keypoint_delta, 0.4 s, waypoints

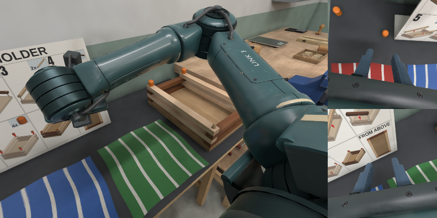R -206 262 332, -30 67 68, 91 -1 42, 38. L -531 280 99, -24 87 44, 87 0 49, 38. Base. Head -39 38. Camera 423, 0 61 79, 100 0 0

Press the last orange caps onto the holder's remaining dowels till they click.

R500500500500500499500500500 L500500500500500500500500501 B494566500
